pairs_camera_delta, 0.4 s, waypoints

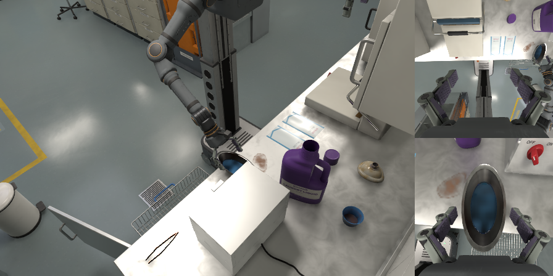R 104 93 1236, 56 78 27, -65 62 -44, 106. L 500 -436 1004, 11 65 75, -71 58 -40, 106. Camera 1926, -11 -65 -75

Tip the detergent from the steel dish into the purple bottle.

R: position x=+22 y=+24 z=+2 rotation rx=-2.1 ry=+2.1 rz=-0.8 grip=+1 | L: position x=+0 y=+0 z=+0
